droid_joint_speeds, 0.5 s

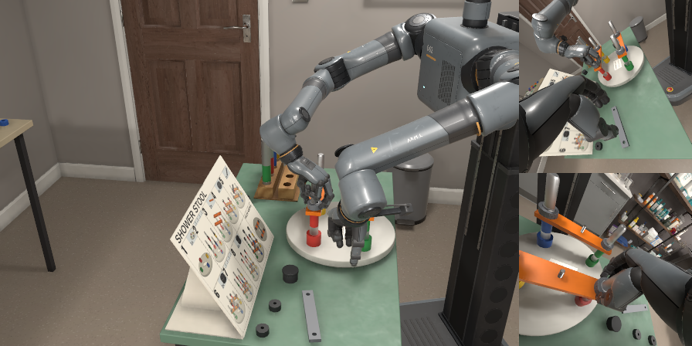R joints 65 20 -65 74 103 -84 -85, 482 72 166, 0 0 -100, -82 57 0, 28, tips 17 26 123, 26 70 124, 6 72 124, -13 40 62. L joints 82 91 -103 90 147 -64 -98, 486 399 232, 0 0 -100, 0 100 0, 49, tips 17 -14 123, 27 -79 125, 6 -79 125, -13 -40 67. Torso joints 718. Base. Camera 800 1314 916, -12 -88 -46, -99 15 -3

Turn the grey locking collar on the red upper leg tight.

[-0.37, 0.53, -0.11, 0.97, -1.04, 1.02, 2.24, 0.86, -0.001, 0.000, 0.000, 0.000, -0.002, 0.001, 0.000, -0.002, 0.000, 0.000, 0.002, -0.006, 0.00, 0.00, 0.00, 0.00, 0.00, 0.00, 0.00, 0.49, 0.000, 0.000, 0.000, 0.000, 0.000, 0.000, 0.000, 0.000, 0.000, 0.000, 0.000, 0.000, 0.000, 0.000, 0.000, 0.002]
